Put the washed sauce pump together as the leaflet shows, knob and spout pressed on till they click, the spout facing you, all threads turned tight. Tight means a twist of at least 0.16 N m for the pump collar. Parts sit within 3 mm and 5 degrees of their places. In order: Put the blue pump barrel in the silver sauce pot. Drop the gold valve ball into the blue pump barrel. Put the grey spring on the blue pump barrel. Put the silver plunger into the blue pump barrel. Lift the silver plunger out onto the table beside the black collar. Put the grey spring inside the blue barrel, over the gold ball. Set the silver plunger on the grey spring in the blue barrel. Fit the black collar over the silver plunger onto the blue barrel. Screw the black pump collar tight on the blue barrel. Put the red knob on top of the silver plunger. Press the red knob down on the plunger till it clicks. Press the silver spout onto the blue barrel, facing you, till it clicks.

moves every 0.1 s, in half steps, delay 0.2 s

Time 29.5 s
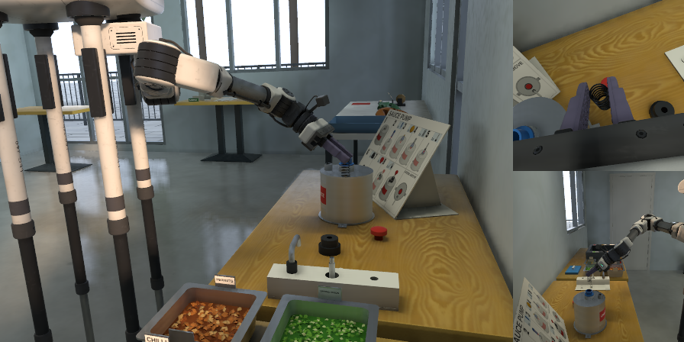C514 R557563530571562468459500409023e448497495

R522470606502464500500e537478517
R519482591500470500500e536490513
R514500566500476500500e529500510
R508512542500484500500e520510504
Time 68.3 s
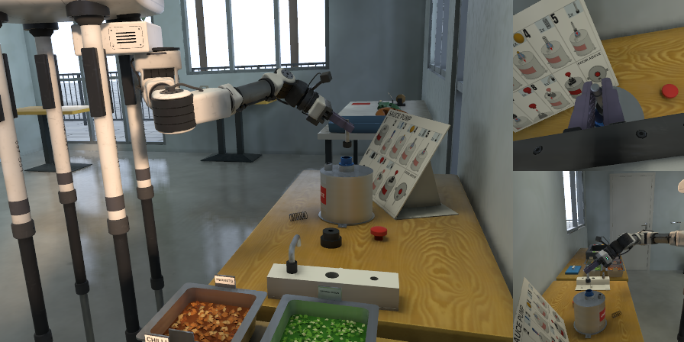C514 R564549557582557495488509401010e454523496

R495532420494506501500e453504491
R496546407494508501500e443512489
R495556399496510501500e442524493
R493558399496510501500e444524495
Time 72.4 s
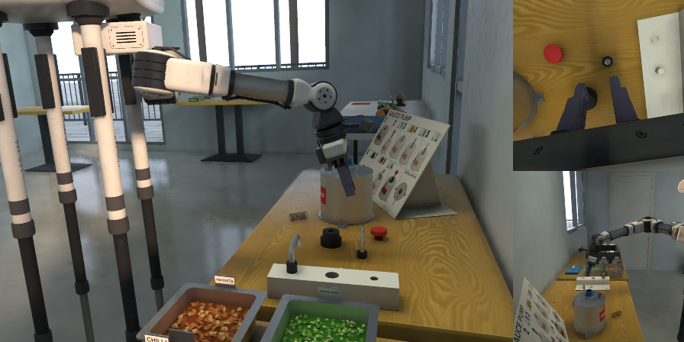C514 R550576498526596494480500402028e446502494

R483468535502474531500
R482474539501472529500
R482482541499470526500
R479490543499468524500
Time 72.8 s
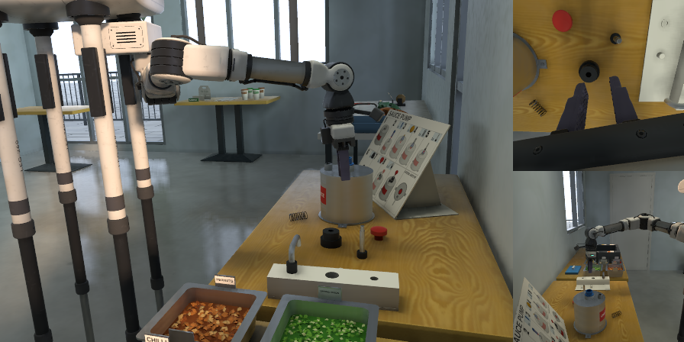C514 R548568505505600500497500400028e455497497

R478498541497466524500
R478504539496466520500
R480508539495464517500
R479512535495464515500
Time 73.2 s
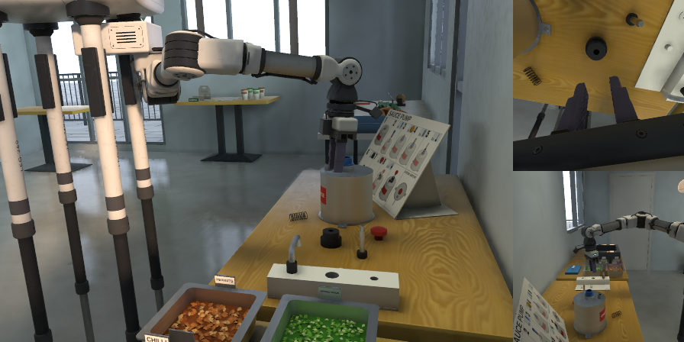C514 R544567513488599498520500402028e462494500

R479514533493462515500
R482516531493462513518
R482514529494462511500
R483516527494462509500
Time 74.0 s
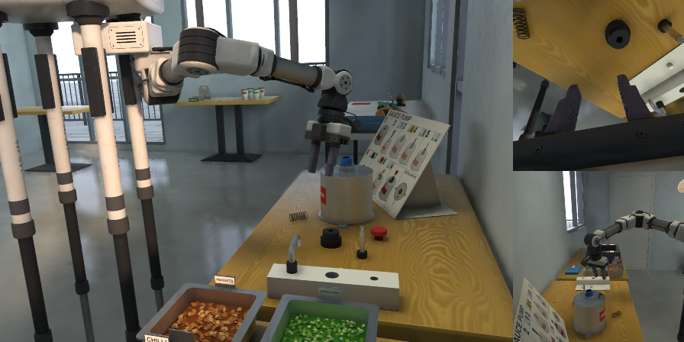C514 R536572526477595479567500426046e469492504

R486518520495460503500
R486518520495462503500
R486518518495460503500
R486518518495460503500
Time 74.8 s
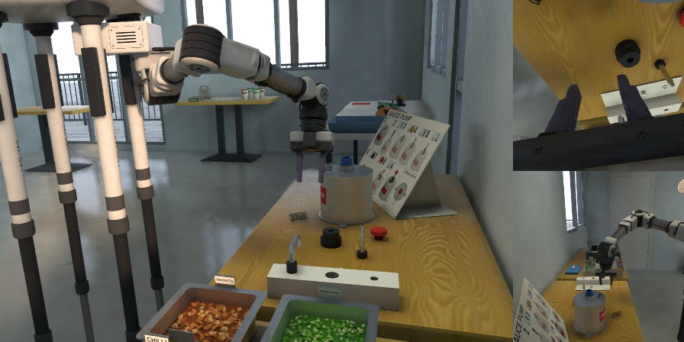C514 R531579534490592463596500473046e470491505

R489518516498462500500
R489516514498460502500
R489516516498460500500
R489516514498460500500e489504494
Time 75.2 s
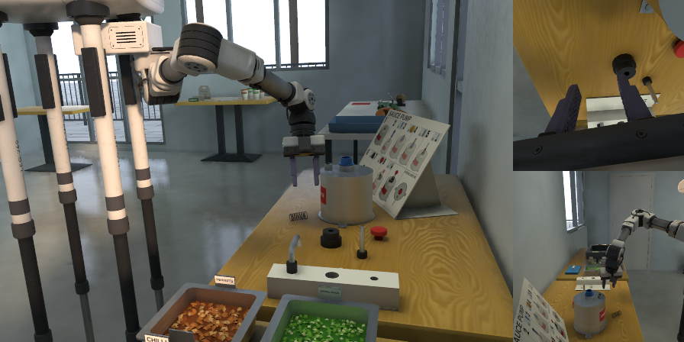C514 R528583537501592460600500501046e469490505

R489516516498460500500
R491516515498460500500
R491516515498460500500
R491514515498462500500
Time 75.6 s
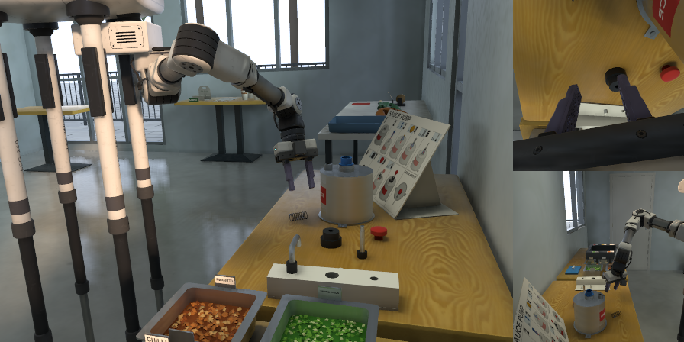C514 R526586540512591460596500529046e467491503

R492508511500476500500
hold
R500502500
R502502500500500500500
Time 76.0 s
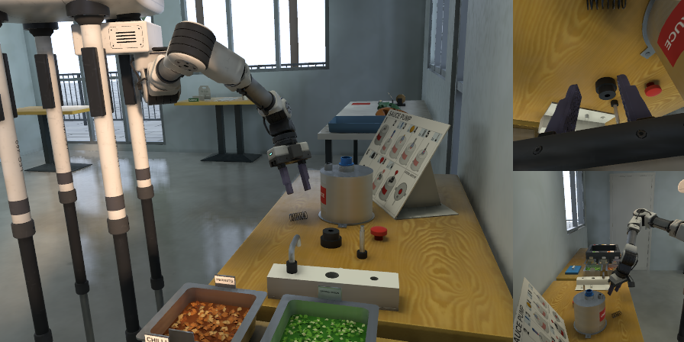C514 R525588543520591463587500549046e465490503

R500500500
R498502502500492500500
R495508507500476500500
R491514513500464500500
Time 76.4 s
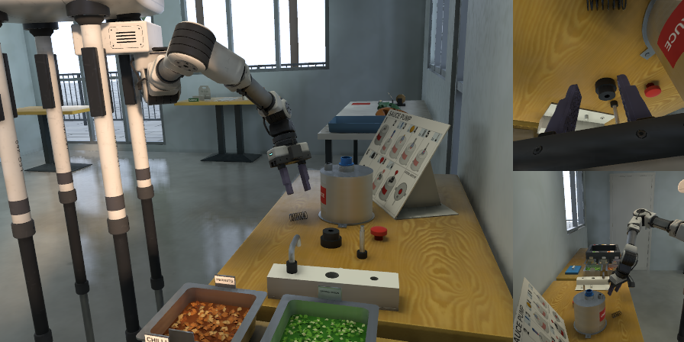C514 R525588543521591463587500549046e465490503

R489516516500460500500
R489516516500460498500
R489514516498460498500
R487514514498460500500
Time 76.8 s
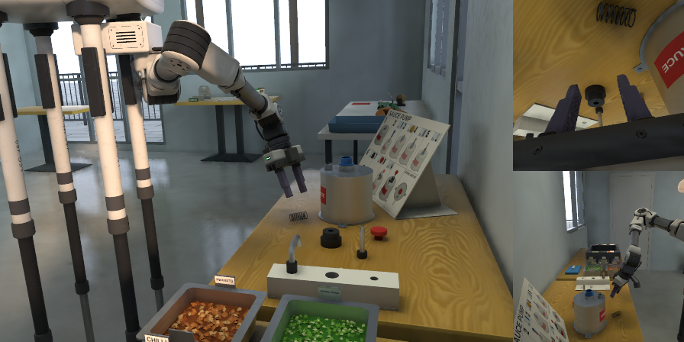C514 R523591545529591469573500569046e462489502

R489514514500460500500e467520483
R487514514500460500500e458530477
R487514514500460500500e461520480
R489514514500460500500e475498491
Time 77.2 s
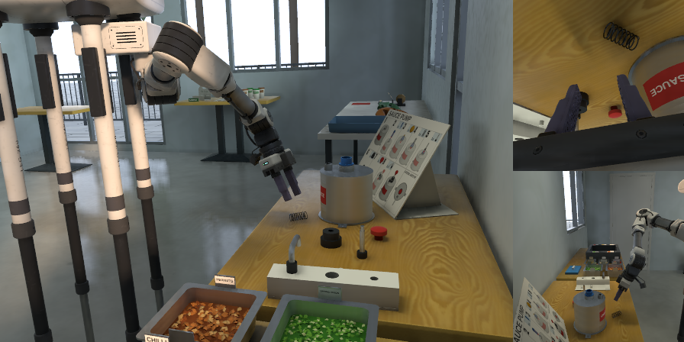C514 R521594548537590478550500586046e458490500

R489514514500460500500e477496493
R487514514500460500500e466512487
R487512514500460500500e466510487
R485514513500460500500e467512490
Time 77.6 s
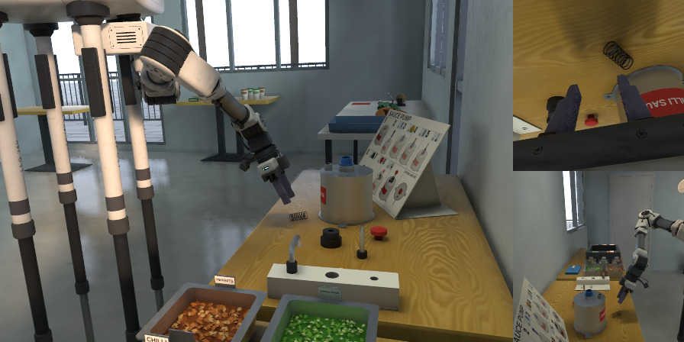C514 R518597551542590489524500597046e452492497

R486512511500460500500e467512492
R488512512500460500500e476504495
R488512512500460500500e478504496
R488510510500468500500e480506496
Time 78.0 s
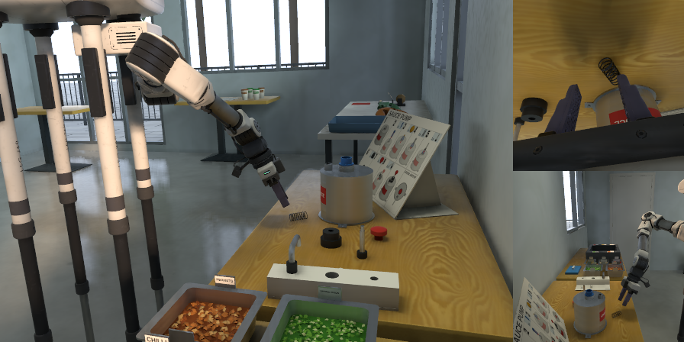C514 R516599554543590502496500600046e445495495

R493506505
hold
hold
hold
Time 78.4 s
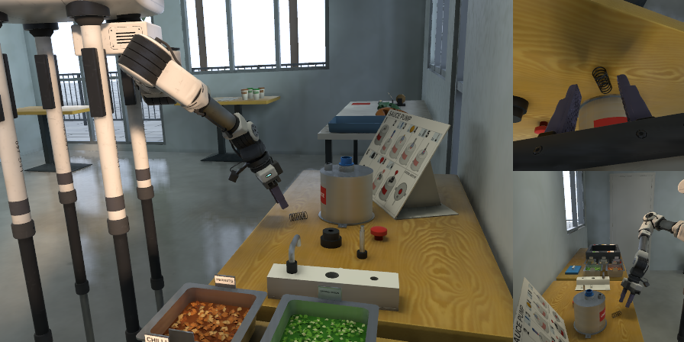C514 R514601556542590509478500598046e441496494

R512518502500494500500
R522536504500490500500
R529548508500488500500
R527548507500490500500
R521540506
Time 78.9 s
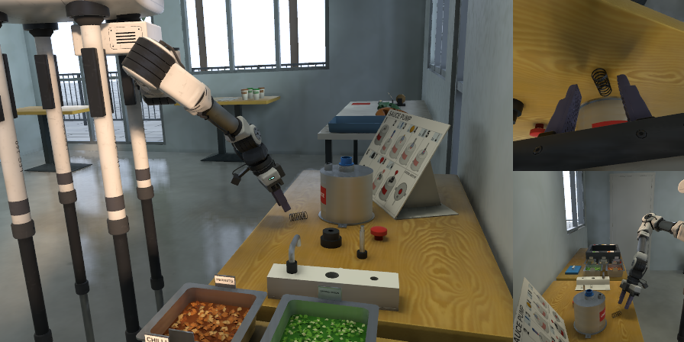C514 R516605556542590511475500597046e444498494

R515530505500498500474
R510518502
hold
hold
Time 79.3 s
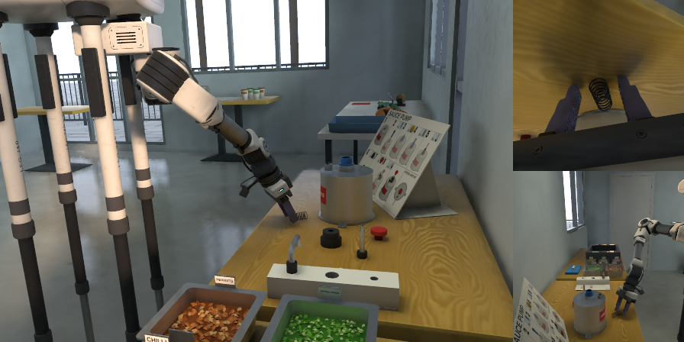C514 R520613557541590513470500596046e450505495

hold
R500502498
hold
hold
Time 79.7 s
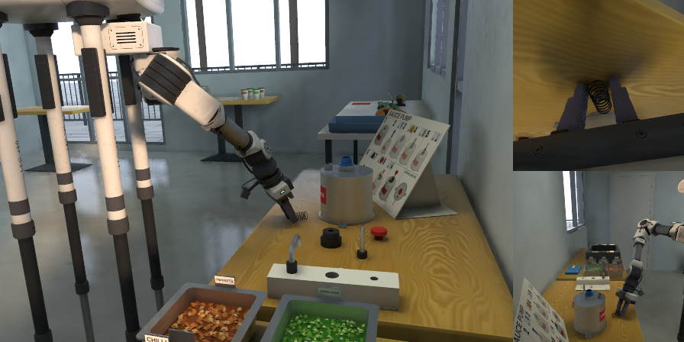C514 R521614558541590513470500595023e451506495

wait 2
R500480498
R501458496500502500500
R504448489500516500500
R508454477500530500500
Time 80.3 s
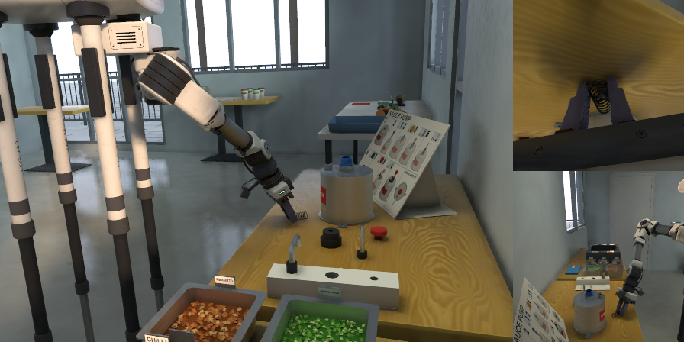C514 R521613557541590513470500596022e450505495

R511462465500538502500
R512466461500540502500
R514466460500540502500
R514464460502540502500
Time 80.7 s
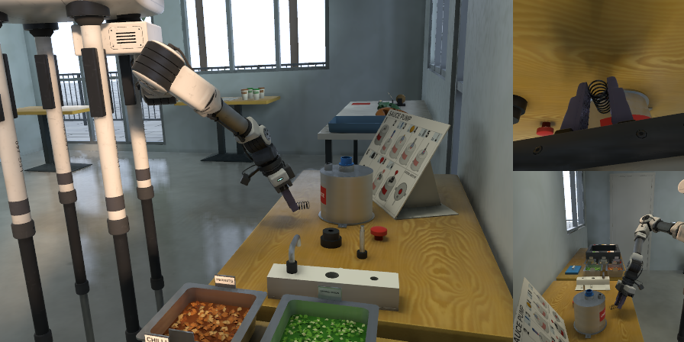C514 R522603553542590505487500599022e447499495

R514464458502540502500e491488502
R514464460499540504500e496488501
R514464462501540504500e501484504
R515464462501540504500e505478505
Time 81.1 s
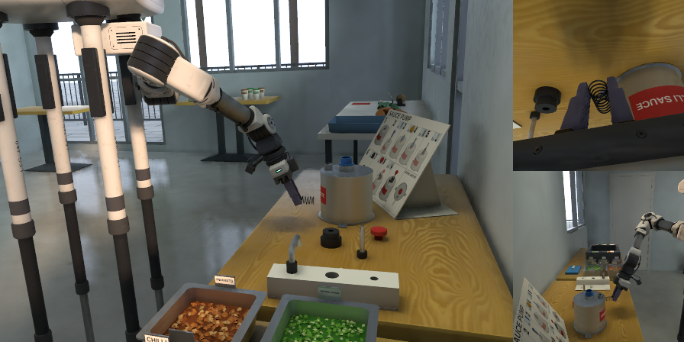C514 R525596545541591494515500599022e445496495

R515462462501540504500
R515460464503540507500
R515460466505540507500
R515460466505538507500
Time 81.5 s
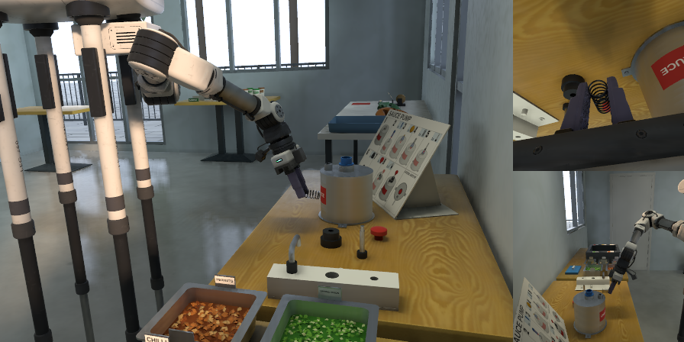C514 R528588537535592484543500591022e445492496

R515458466505538507500
R516456469505538507500
R518454471507540507500e509494504
R517454473509538508500e505518495
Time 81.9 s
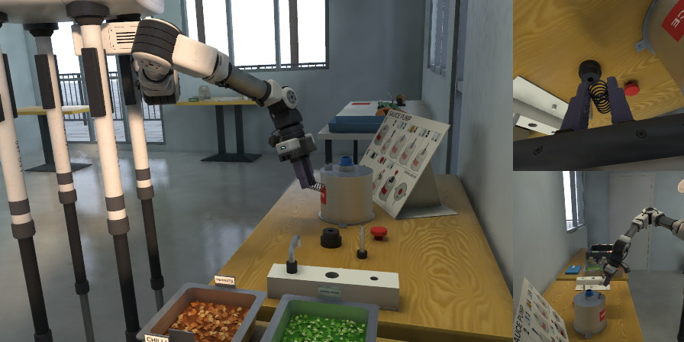C514 R531580530525595479566500575022e447487498

R517454477511538508500e507520495
R516452479511538506500
R520450481511538506500
R521448484511538506500
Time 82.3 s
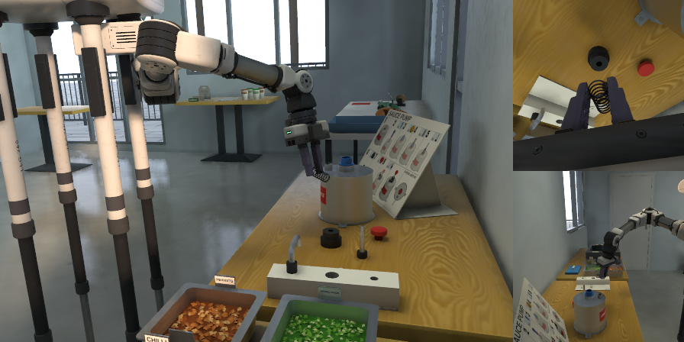C514 R534571524514597479584500555022e449488498

R523446488513536505500
R522446492515536505500
R523444496518536503500
R524444503518536503500
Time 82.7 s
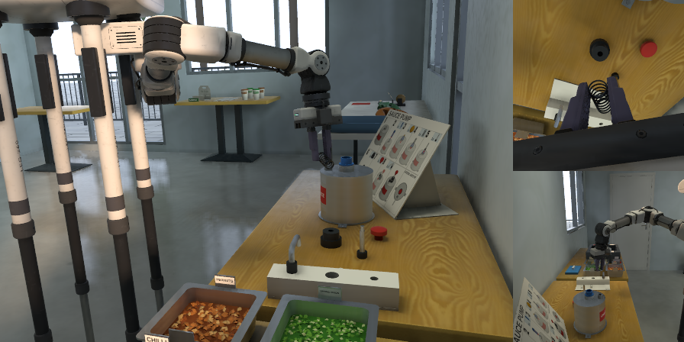C514 R538560521505599485595500531022e452486499

R525444509518536501500
R526446515520534502500
R526446521522534500500
R527448528523532498500
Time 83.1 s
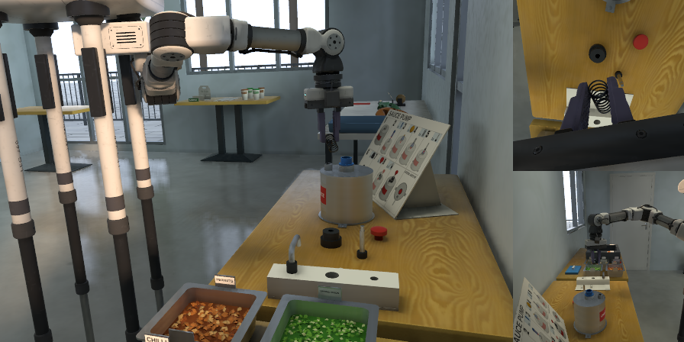C514 R543549521500600497600500505022e455484501

R526450536523532496500
R526454544523532496500
R527460552524532494500
R528468556526530493500
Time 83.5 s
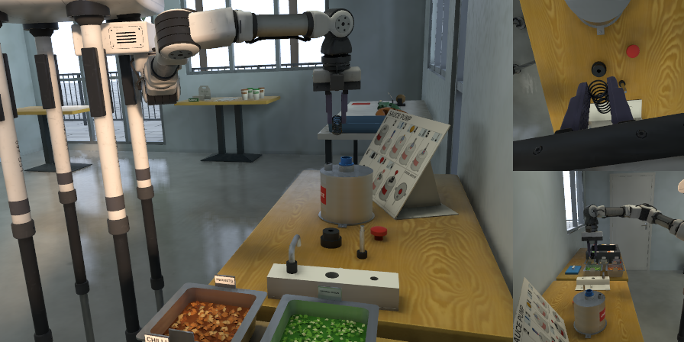C514 R548538527502599513598500482022e458483502

R525476560526530491500
R524484564527528489500
R522496567527528487500
R522508567527526485500
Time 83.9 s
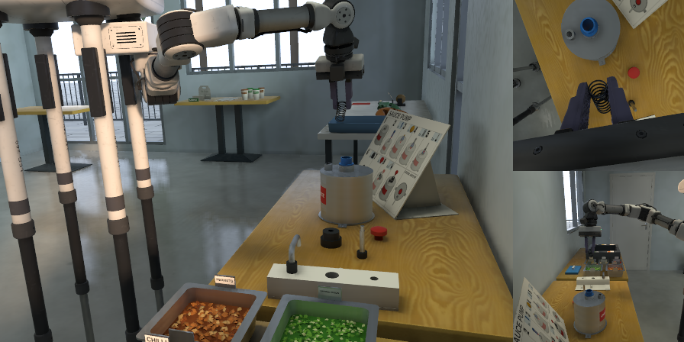C514 R554531538512595528592500461022e459484502

R520518563528524483500
R517526558526524481500
R515538550526524481500
R514546543527522479500
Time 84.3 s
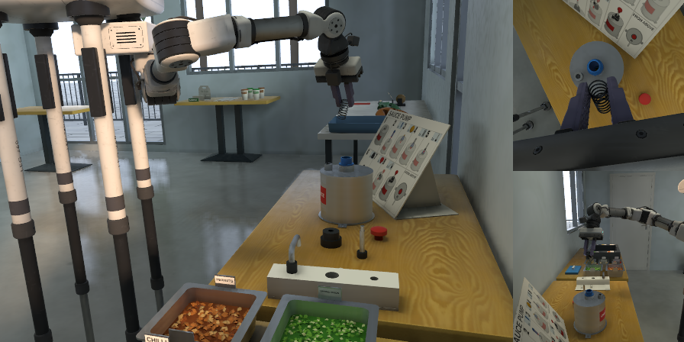C514 R559532551528587542583500445022e457489500

R514554535527520477500
R510558531527518477500e467558481
R508562524522516480500
R507562516515514485500
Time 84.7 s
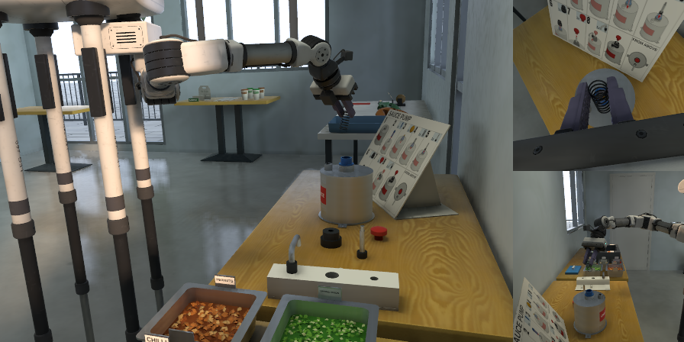C514 R562541560547573550573500432022e451499496

R504542509508508491500
R502518502
hold
hold
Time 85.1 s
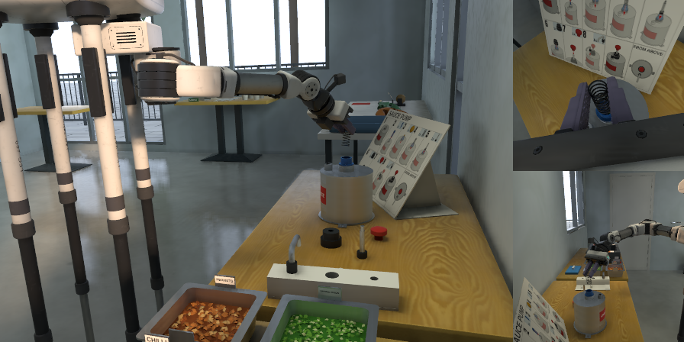C514 R563552564559561553567500425022e448507494

hold
R502514500500502500500
R502526502500504500500
R502522502
hold
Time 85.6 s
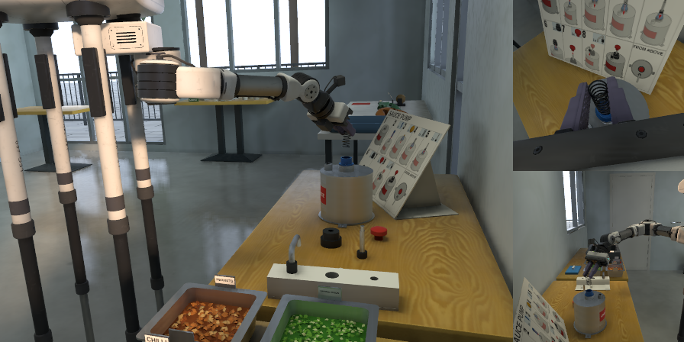C514 R563553564560560553566500425022e448507494

hold
hold
R498504500510500490500
R496508497518500479500
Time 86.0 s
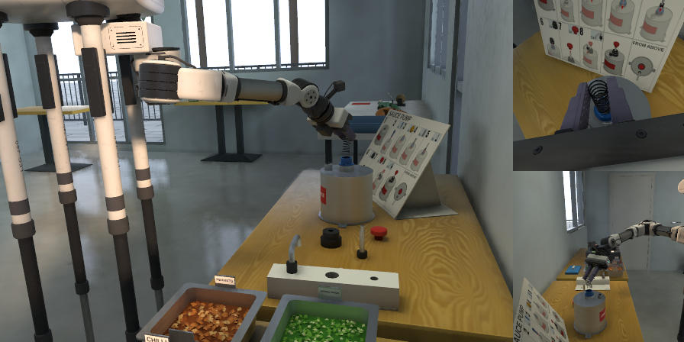C514 R563556565560560552565500424022e448507494

R494512497519500477500
R496512497514500482500
R498508500508500491500
hold
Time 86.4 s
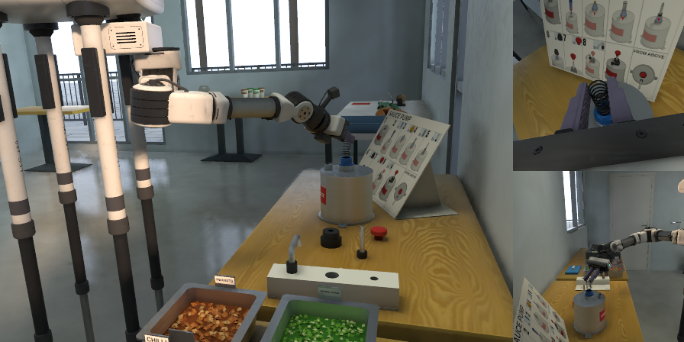C514 R563558564567547558565500424022e443519493

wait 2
R500502502
R500504502
R500508502
R500508502
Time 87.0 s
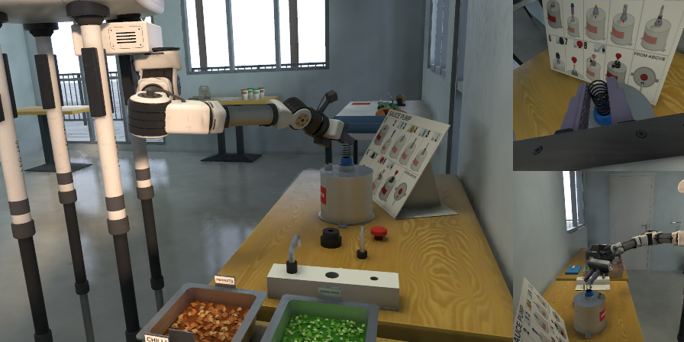C514 R563559564568544559565500424022e441525493

R500508500
R500508500
hold
hold
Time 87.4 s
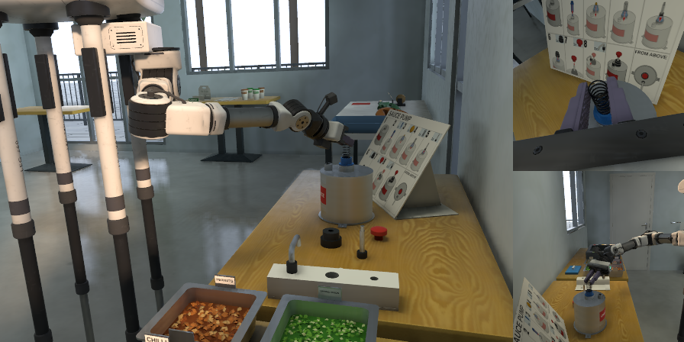C514 R562560565568544559565500424022e441525493

hold
R500514500
R500528500
R500536500
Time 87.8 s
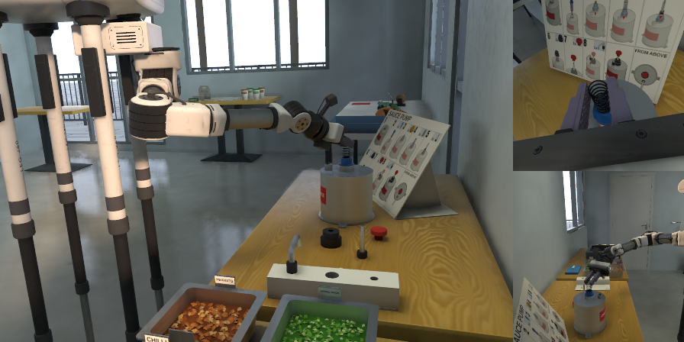C514 R562561565568544559565500424022e441526493

R500532500
R500520500
hold
hold
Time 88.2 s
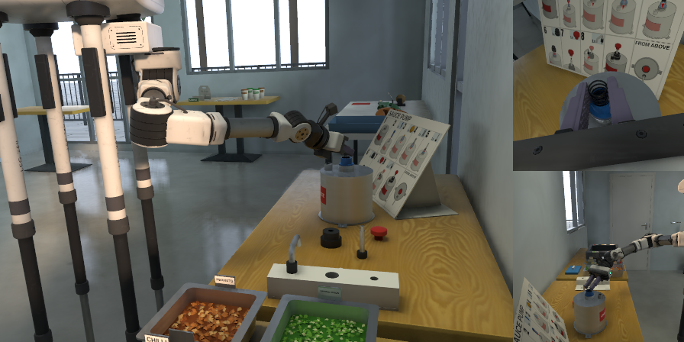C514 R562568565568544559565500424022e441530494

hold
R500500500500500500513
hold
hold
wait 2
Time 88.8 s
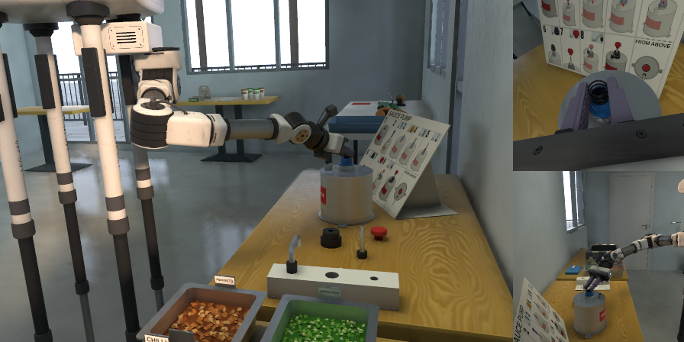C514 R562568565568544559565500424023e441530494

hold
R493494493
R481482482
R482482458498504500500
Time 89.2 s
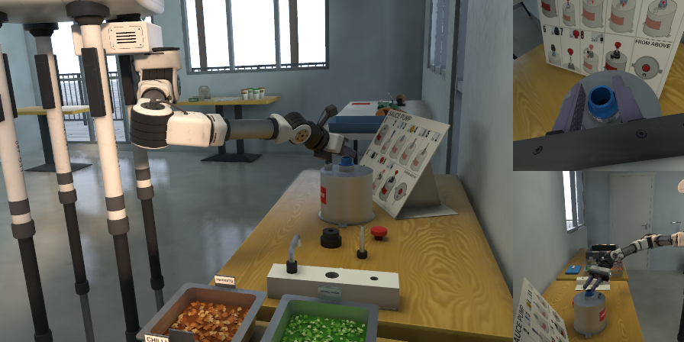C514 R562568565568544559565500424035e441530494

R494492427497508504500
R502510405497508506500
R504524395497508507500
R501534392495510507500
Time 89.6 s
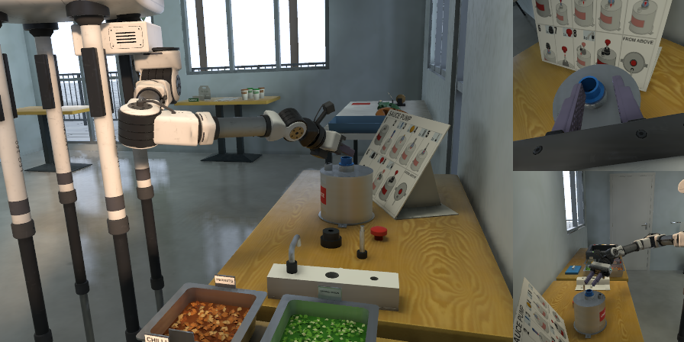C514 R560566554569546556563500422035e435530493

R496538393495510507500
R492542395495510505500
R490544396495510505500
R488544396495512507500
